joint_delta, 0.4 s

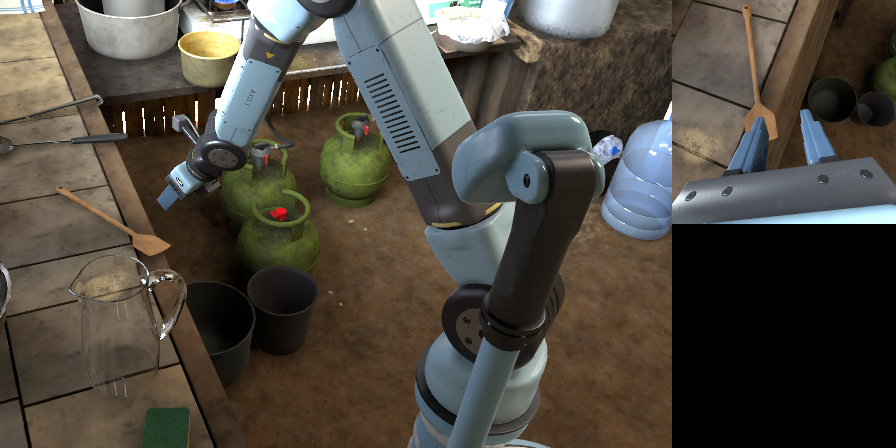R joints -32 34 -9 122 143 12 35, 756 289 823, 49 28 -82, 49 -87 -1, 40. Camera -364 591 1709, 67 -40 -63, -43 -90 10

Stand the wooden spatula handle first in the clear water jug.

R342604360444579602539499
